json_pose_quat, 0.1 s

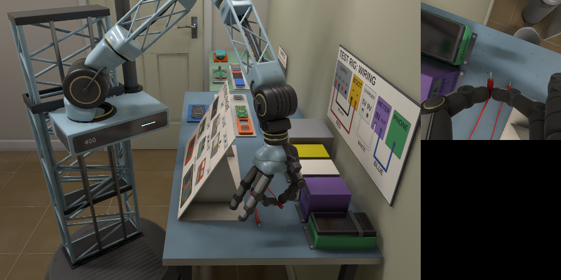R 682 259 70, 20 -4 -98, -33 -94 -3, 3, tips 0 -16 158, 30 112 168, 0 11 160, -30 114 166. Base. Camera 1170 -339 683, -70 53 -49, 60 80 1
{"arm": {"position": [0.682, 0.259, 0.070], "rotation": [0.004, 0.980, -0.168, 0.102], "gripper": 0.003, "thumb": [0.000, -0.016, 0.158], "index": [0.030, 0.112, 0.168], "middle": [0.000, 0.011, 0.160], "ring": [-0.030, 0.114, 0.166]}, "base": [0.000, 0.000, 0.000]}

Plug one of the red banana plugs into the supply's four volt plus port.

{"arm": {"position": [0.669, 0.278, 0.115], "rotation": [-0.036, 0.982, -0.106, 0.151], "gripper": 0.000, "thumb": [0.000, -0.011, 0.156], "index": [0.030, 0.110, 0.169], "middle": [0.000, 0.004, 0.156], "ring": [-0.030, 0.106, 0.171]}}
